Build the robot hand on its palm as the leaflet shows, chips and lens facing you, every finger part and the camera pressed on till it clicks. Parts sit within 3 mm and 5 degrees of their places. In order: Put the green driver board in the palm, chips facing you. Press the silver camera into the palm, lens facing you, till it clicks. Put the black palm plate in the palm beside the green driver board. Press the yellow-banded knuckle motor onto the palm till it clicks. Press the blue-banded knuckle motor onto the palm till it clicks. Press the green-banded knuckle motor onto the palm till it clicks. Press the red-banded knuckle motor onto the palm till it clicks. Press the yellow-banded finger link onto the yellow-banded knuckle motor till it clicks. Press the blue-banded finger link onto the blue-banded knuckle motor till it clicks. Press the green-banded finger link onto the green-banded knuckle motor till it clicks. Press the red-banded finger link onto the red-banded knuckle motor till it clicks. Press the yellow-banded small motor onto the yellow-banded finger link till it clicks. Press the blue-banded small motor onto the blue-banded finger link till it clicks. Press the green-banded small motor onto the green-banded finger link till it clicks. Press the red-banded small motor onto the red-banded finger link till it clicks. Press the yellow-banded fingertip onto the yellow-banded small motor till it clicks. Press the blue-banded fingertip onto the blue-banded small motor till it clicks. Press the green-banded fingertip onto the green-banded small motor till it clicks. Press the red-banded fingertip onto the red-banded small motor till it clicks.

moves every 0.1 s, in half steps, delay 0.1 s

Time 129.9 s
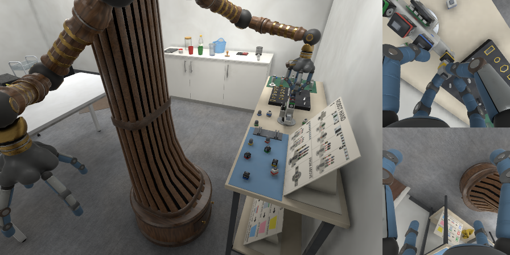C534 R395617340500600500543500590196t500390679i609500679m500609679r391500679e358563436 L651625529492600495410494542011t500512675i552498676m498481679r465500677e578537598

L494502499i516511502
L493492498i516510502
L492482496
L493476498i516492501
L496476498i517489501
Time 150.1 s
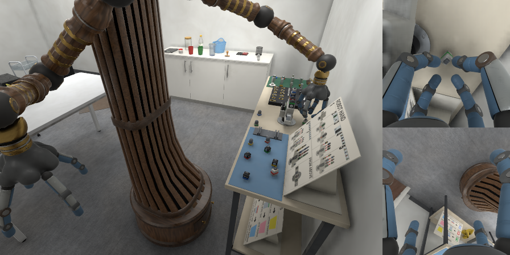C534 R395617340500600500543500590196t500390679i609500679m500609679r391500679e358563436 L660648493499600499577501564038t500529679i529500679m500471679r472500679e598532563

L500544503t500494500i496500500m500505500r505500500
L500542503t500494500i495500500m500506500r505500500
L498532501500502497500t500494500m500505500r505500500
L498524501t500494500i495500500m500506500r505500500
L498516501t500499499i495500500m500501499r505500500
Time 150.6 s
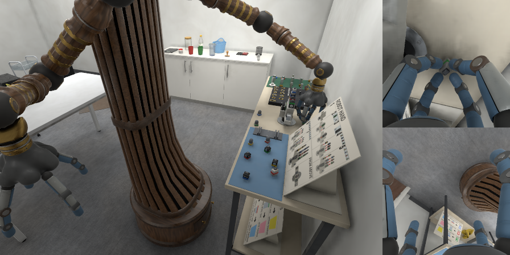C534 R395617340500600500543500590196t500390679i609500679m500609679r391500679e358563436 L660658493499600500577501563023t500520680i523500679m500478680r478500679e596538559

Li495500500r505500500
Li495500500r505500500
Li495500500r503500500
Lt500493497i492500495m500510495r509500495
L498490501t500482490i477500484m500526485r524500484
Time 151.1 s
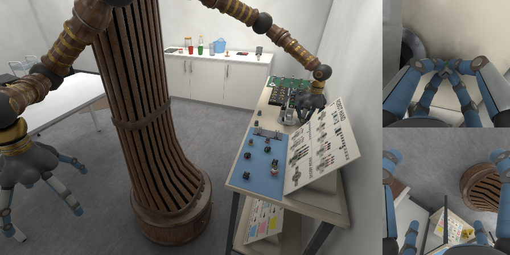C534 R395617340500600500543500590196t500390679i609500679m500609679r391500679e358563436 L660660493500600500578500563024t500520679i518500680m500477679r483500680e596539558

L498474501t500473483i464500472m500538474r536500472e508482507
L498448501t500472481i462500470m500540471r538500469e510466520
L498424501i463500471r537500471e512456526
L490404500500496500500e513450533
L480390500500490503500r537501471e508440544
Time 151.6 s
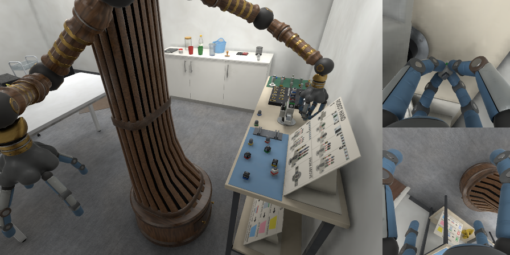C534 R395617340500600500543500590196t500390679i609500679m500609679r391500679e358563436 L660649493500600500577499563019t500518678i516500678m500479678r485499678e598532563

L463388501500484503500t500474482e503438550
L447396500500476503500e495444554
L432406499500470503500e493456548
L423416498500466503500e489460548
L423436498500464503500
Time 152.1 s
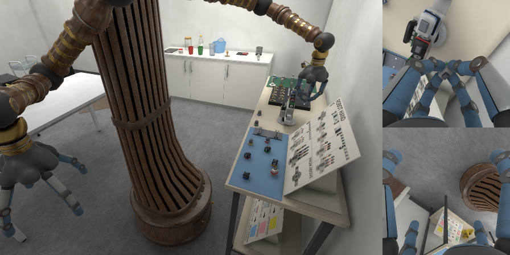C534 R395617340500600500543500590196t500390679i609500679m500609679r391500679e358563436 L649621493501600500564500576019t500518678i516500678m500479678r485499678e598517578

L427460500500466503500
L444486499500476503500
L470510500501488502500
L489518498501494502500
L496510498500498503500
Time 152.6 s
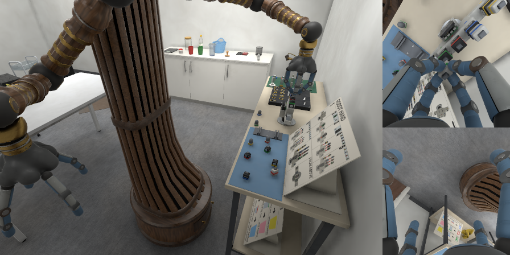C534 R395617340500600500543500590196t500390679i609500679m500609679r391500679e358563436 L633612493501600500543500590019t500518678i516500678m500479678r485499678e595514585

hold
hold
hold
hold
L501508502
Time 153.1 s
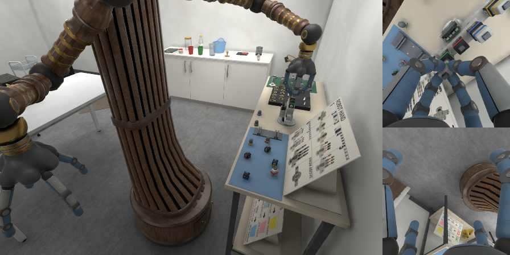C534 R395617340500600500543500590196t500390679i609500679m500609679r391500679e358563436 L632614493500600500543500590019t500518678i516500678m500479678r485499678e595515585

L502518503499498498500
L500520503
L498518501e500504497
L498518501
L498518501
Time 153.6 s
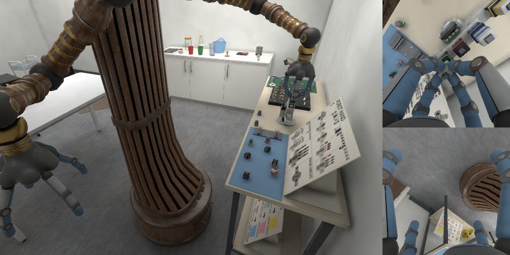C534 R395617340500600500543500590196t500390679i609500679m500609679r391500679e358563436 L633618493500600499542501591019t500518678i516500678m500479678r485499678e594517585

L498516501
L498522501
L498522501t500474483i463499471m499539472
L498518501
L498508501
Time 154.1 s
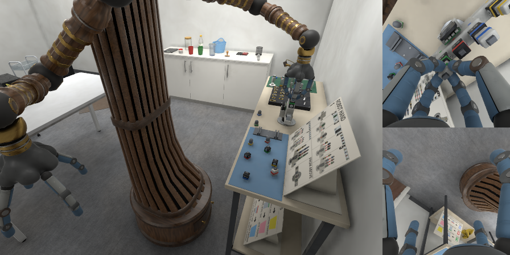C534 R394618340500600500543500590196t500390679i609500679m500609679r391500679e358563436 L633620493501600499542500591019t500518678i516500678m500479678r485500678e594518584

L498496501
L498494501
hold
hold
hold
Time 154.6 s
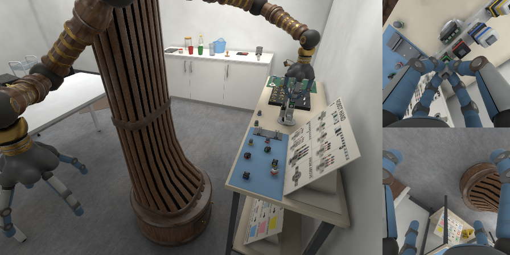C534 R395617340500600500543500590196t500390679i609500679m500609679r391500679e358563436 L633620493500600500542500591019t500518678i516500678m500479678r485500678e594518585

Lt500479487i471500480m500531480r529500479
L497496500t500493496i489500494m500511494r511500494
Lt500501500i501500500m500499500r499500500
L498498501t500501500m500499500r499500500
Lt500501500i501500500m500499500r499500500
Lt500502499i501500499m500499499r499500499
Lt500505499i507500499m500495499r494500499
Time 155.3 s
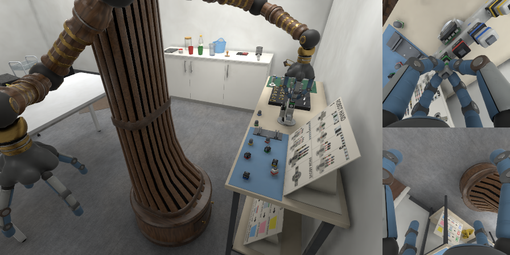C534 R395617340500600500543500590196t500390679i609500679m500609679r391500679e358563436 L633619493500600499542500591024t500520679i518500679m500477679r482500679e594518585

L497490500r492500500
L497472500t500506501i509500501m500493501r490500501
L490458487500496500500m500497501
L477452463500490500500t500503501e516478478
L462460433500484500500e523488457
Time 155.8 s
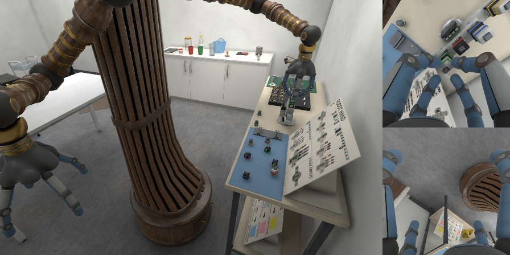C534 R395617340500600500543500590196t500390679i609500679m500609679r391500679e358563436 L632614492500600499541501591037t500527678i527500678m500470679r473500679e594516585

L454476412500480500500t500501500i501500500e527502439
L446492403500476500500e527512427
L444500399500476500500
L444508399500476500500
L445514401500476500500e516528412
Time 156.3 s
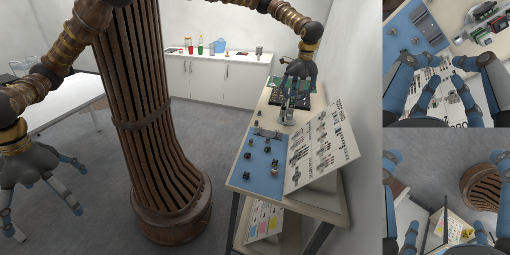C534 R395617340500600500543500590196t500390679i609500679m500609679r391500679e358563436 L620609468501600500522500598039t500529679i529500679m500470679r471500679e601516568

L446518403500476500500e513528408
L445522401498476501500e506534408
L446526403497476500500e500536407
L446530405499476498500e496534405
L447536407499478498500e490534404
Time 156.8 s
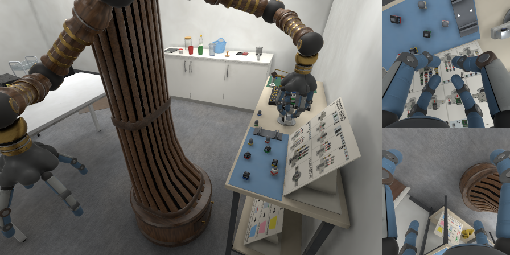C534 R395617339500600500543500590196t500390679i609500679m500609679r391500679e358563436 L605615440500600500498500600039t500529679i529500679m500470679r471500679e604525542

L448540409497478500500e483538405
L450546410497478500500e476540408
L452552413499478498500e470540407
L454560417499480498500e465540411
L456570423497482500500e460542417
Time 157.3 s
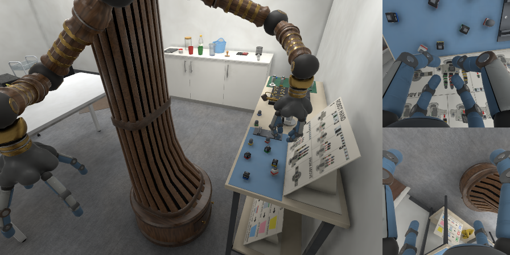C534 R395618339500600500543500590196t500390679i609500679m500609679r391500679e358562436 L591627414500600501476499597039t500529679i529500679m500470679r471500679e598535515

L466574438496484498500e459542433
L477574460496490498500e464538452
L487562480497494500500
L495542494
L500524500
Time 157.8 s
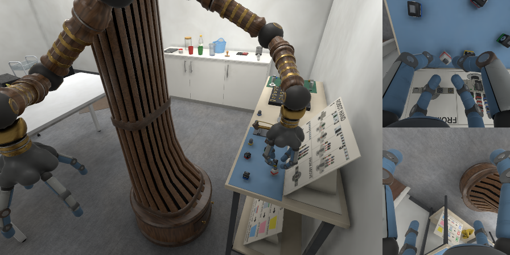C534 R395618339500600500543500590196t500390679i609500679m500609679r391500679e358563436 L583645399500600501464499593039t500529679i529500679m500470679r471500679e588545497

hold
hold
L500498503499500498500
hold
hold
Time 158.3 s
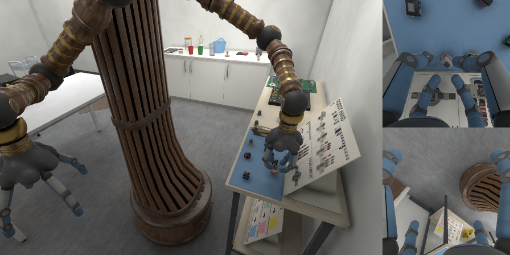C534 R395618339500600500543500590196t500390679i609500679m500609679r391500679e358563436 L583650398500600500463500593039t500529679i529500679m500470679r471500679e587547497

L499510506t500496500i496500500m500505500r505500500
L500522507
L499530506500498500500t500496500i496500500m500505500r505500500
L500530503t500496500i495500500m500505500r506500500
L500526503t500496500i495500500m500505500r505500500
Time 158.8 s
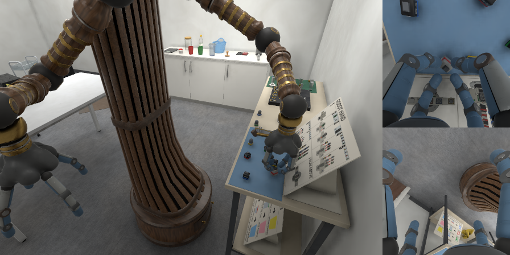C534 R395618339500600500543500590196t500390679i609500679m500609679r391500679e358563436 L583655399500600500462500593031t500525679i525500679m500475679r476500679e585550497

L500520503t500496500i495500500m500505500r506500500e495504494
L498510501t500495500i498500500m500506500r501500500
L498502501t500495500i500500499m500506500
Lt500495500i500500499m500506500
Lt500495500m500501499r501500499
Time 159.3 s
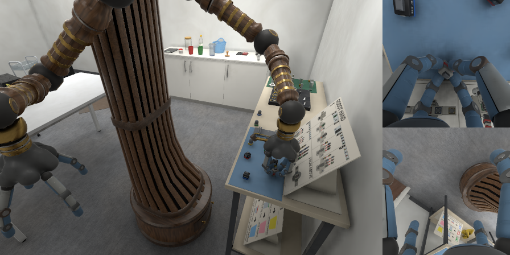C534 R395618339500600500543500590196t500390679i609500679m500609679r391500679e358563436 L583659399500600500462500593018t500519679i522500679m500481679r479500680e584551496

L498496504t500494496i489500495m500511493r512500494
L500484503t500485490i474500486m500526483r527500484
L502466506t500476482i462500474m500539471r539500472
L510446523498496501500t500474482i462499473m500540470r540500471
L519432541498492501500t500475482e535474549
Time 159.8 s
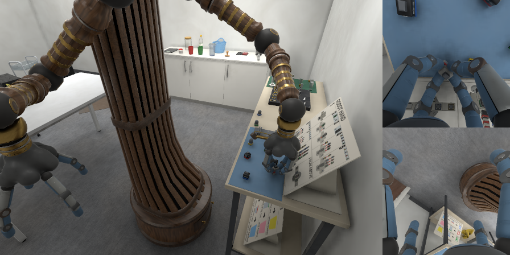C534 R395618339500600500543500590196t500390679i609500679m500609679r391500679e358563436 L583657399500600500462500593012t500515678i520501678m500484679r481500679e586550497

L531428561500488500500e540468565
L539430578501484502500e536472578
L544434585501482502500e532476586
L546438588501482502500e526478588
L546442591501482502500e522476589
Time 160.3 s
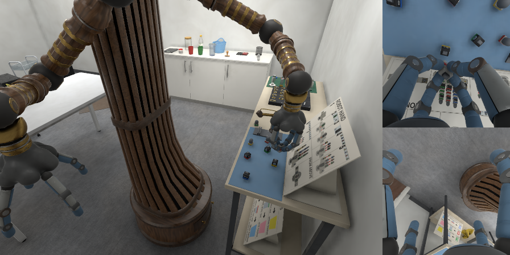C534 R395618340500600500543500590196t500390679i609500679m500609679r391500679e358563436 L590639414500600499453501588011t500515677i520501678m500484678r482500678e596543518

L547444592501482502500e518474590
L547448595503482500500e512476589
L547450595503480500500e506476588
L548454597501480502500e501476587
L551454597501482502500e498476587
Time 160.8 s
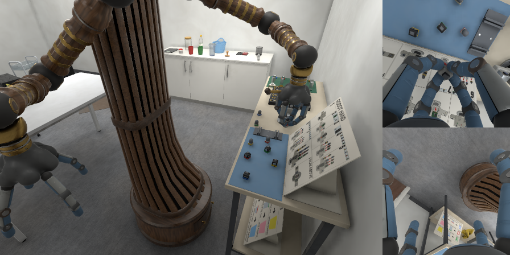C534 R395618339500600500543500590196t500390679i609500679m500609679r391500679e358563436 L605623441501600499437501577011t500515677i520501678m500484678r482500678e599536544

L551456597501480502500e494476585
L548460597501480502500e489478581
L551462597502480499500e485476579
L549464598503480500500e482478576
L549468598501480502500e480478573
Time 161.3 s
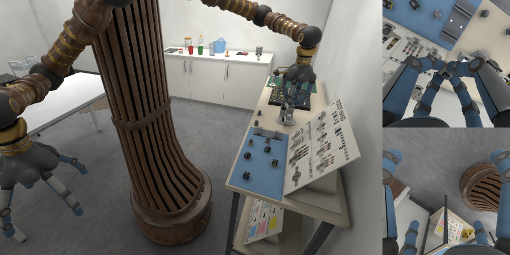C534 R395617340500600500543500590196t500390679i609500679m500609679r391500679e358563436 L617612464500600499425501566011t500515677i520501678m500484678r482500678e597530569

L549472598500480500500i462498473m499539470e476480571
L549478598500480500500e474482568
L549486598500480500500e473486561
L544500585503484500500
L532516566503488500500
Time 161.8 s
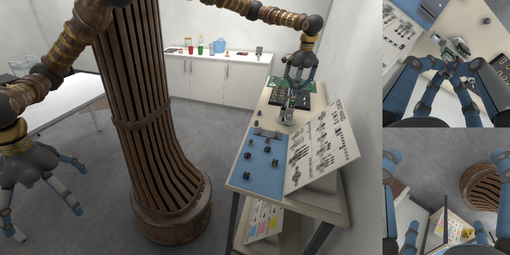C534 R395617340500600500543500590196t500390679i609500679m500609679r391500679e358563436 L633605494500600499412501548011t500515677i520501678m500484678r481500678e589525589

L518526537500492500500
L505524514
L500512503
L497502500502500499500
hold
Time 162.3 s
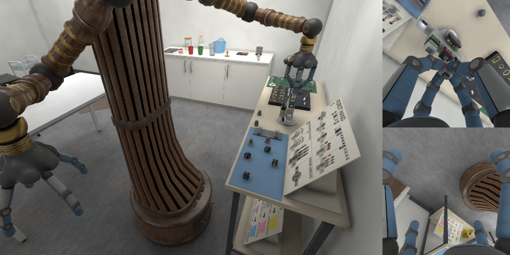C534 R395617340500600500543500590196t500390679i609500679m500609679r391500679e358563436 L638610504500600499410500543011t500515677i520500678m500484678r481500678e586528593

hold
Li485499490r516500490
Li507500500r493500500
Li511500503r489500503
Lt500476483i516500506r484500506
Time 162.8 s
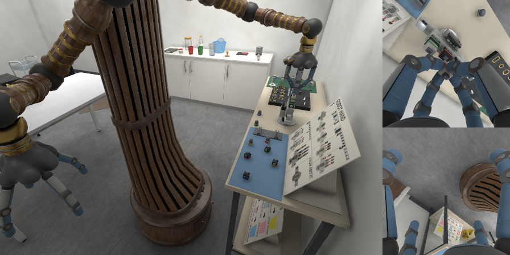C534 R395617340500600500543500590196t500390679i609500679m500609679r391500679e358563436 L638610504500600500410500543011t500515677i523501677m500484678r479500678e586528593

Li516500506r483500506
Li517500505r483500505
Li517500504r483500504
Li517500503r482500503
Li518500502r482500502
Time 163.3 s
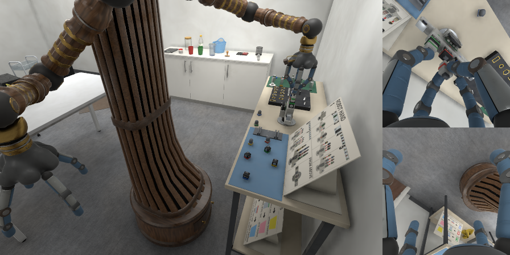C534 R395617340500600500543500590196t500390679i609500679m500609679r391500679e358563436 L638610504500600500410500543011t500515677i546501685m500484678r456499686e586528593

Li518500501r482500501
Li518500501r482500501
Li518500500r482500500
L498502501
L496512501500498497500
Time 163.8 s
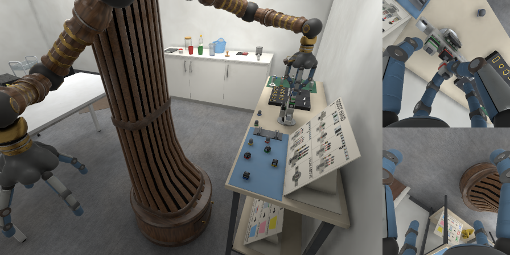C534 R395617340500600500543500590196t500390679i609500679m500609679r391500679e358563436 L638610504500600500410500543011t500515677i573501688m500484678r428499689e586528593

L494524499
L494530499500500497500
L498528501e498508497
L498522501
L498518501
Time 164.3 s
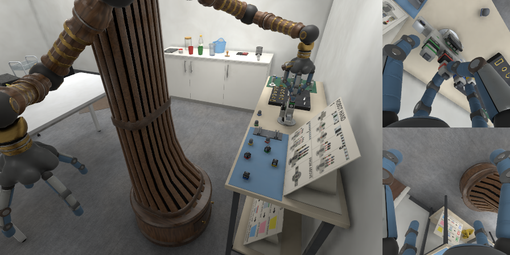C534 R395617340500600500543500590196t500390679i609500679m500609679r391500679e358563436 L638617504502600500409501542011t500514677i579501687m500484678r422499688e585531593

L497518500
L497518500
L496520501
L497522502
hold
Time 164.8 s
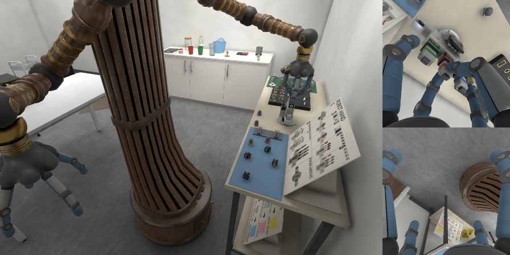C534 R395617340500600500543500590196t500390679i609500679m500609679r391500679e358563436 L638620503502600500409502542011t500514676i579501687m500484678r422499688e584533592

hold
L497506502
L497496502
L497494502
hold
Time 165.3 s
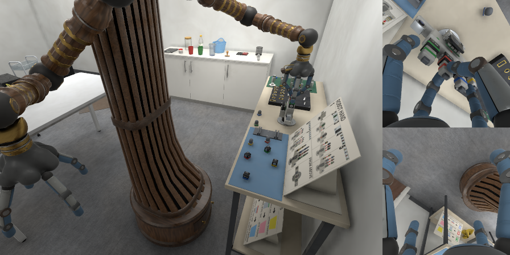C534 R395618340500600500543500590196t500390679i609500679m500609679r391500679e358563436 L638620503502600500409502542011t500515677i579501687m500484678r422499688e584533592

hold
Lt500494494i518500497m500517489r482500497
Lt500510499m500493501
Li516500496m500493500r483500496
Lt500510498i512500496m500493500r487500496
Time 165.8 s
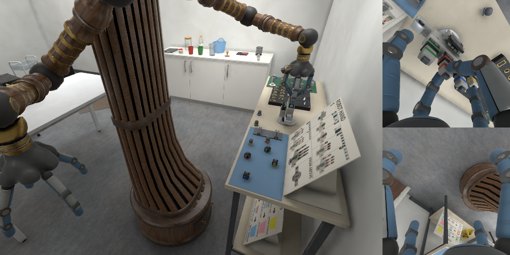C534 R395617340500600500543500590196t500390679i609500679m500609679r391500679e358563436 L638620503502600500409502542018t500519675i594501685m500481678r406499686e584533592

Lt500511501i512500496m500493500r488500496
Lt500509503i514500495m500493500r488500496
Li513500494m500492500r490500495
Lt500503503i512500495m500491501r491500496
Li512499494r491500495
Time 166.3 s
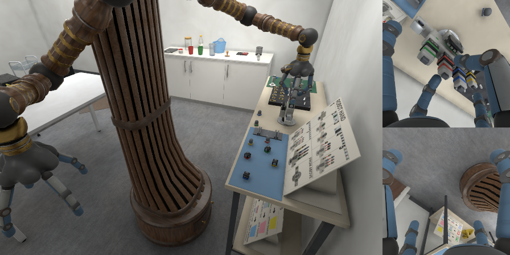C534 R395617340500600500543500590196t500390679i609500679m500609679r391500679e358563436 L637620504502600500409502542041t500533677i611501679m500472678r391500680e584533592

Lt500501501i512499494r489500495
Li509500494r490500494
Li509500494r491500494
L497496500i508500494r492500494
L497488500i510500493r490500493
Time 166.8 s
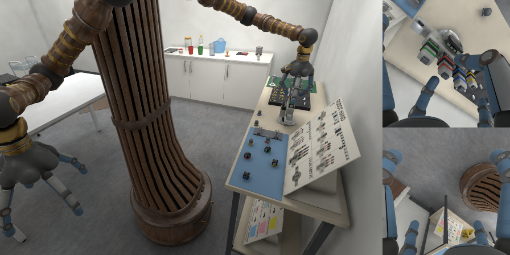C534 R395617340500600500543500590196t500390679i609500679m500609679r391500679e358563436 L637620504502600500409502542049t500534679i628500669m500465679r376500672e584533592

L498480501i510500493r489500492e505486504
L498470501i508500494r489500492e506480505
L497464500e505482504
L498464501e504482505
L498470501
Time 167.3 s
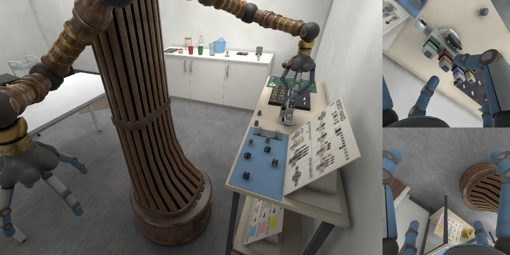C534 R395617340500600500543500590196t500390679i609500679m500609679r391500679e358563436 L637613504502600500409502542049t500534679i640500661m500465679r361500662e585529593

L499482498
hold
L498498501
hold
L498496501t500497500i470500517m500503500r529500517
L497484500t500495500i461500518m500505500r538500518
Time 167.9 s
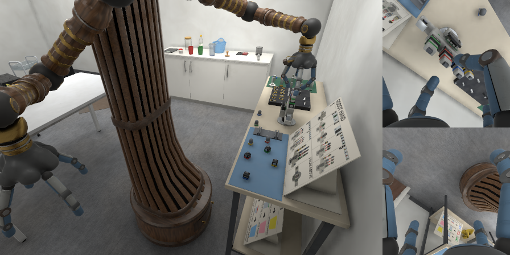C534 R395617340500600500543500590196t500390679i609500679m500609679r391500679e358563436 L638610504502600500409502542049t500534679i640500661m500465679r361500661e586527594

L495470496i463500514m500505500r537500514
L486460481498500501500i477500505r522500505
L475458457497500500500i485500501r514500501
L462472433496502501500i487500500r512500500e520496470
L454488417496502501500i488500500r512500500e525504456
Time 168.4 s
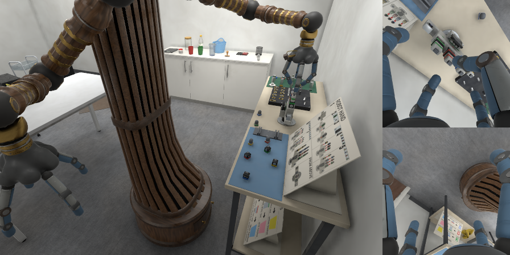C534 R395617340500600500543500590196t500390679i609500679m500609679r391500679e358563436 L635602499502600499409502542040t500530679i595500679m500470679r404500679e587525592

L450500410496502501500i487500500r512500500e523516450
L448510409493504500500i487500500r512500500e519524448
L450516410493504500500i487500500r512500500e516528445
L449522413493502500500i487500500r512500500e515528441
L450526415493502500500i488500500r512500500e513528440
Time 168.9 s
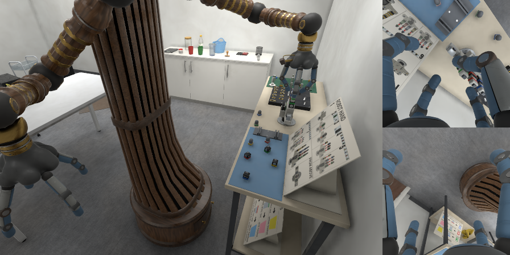C534 R395617340500600500543500590196t500390679i609500679m500609679r391500679e358563436 L623602477501600494410504544039t500529679i577500679m500471679r421500679e593529578

L450528415493502500500i488500500r512500500e510532440
L452532416493502500500i488500500r512500500e507534437
L453536418493504500500i488500500r512500500e504534436
L453538418i488500500r512500500e500534434
L454542419494502499500i488500500r512500500e498534434
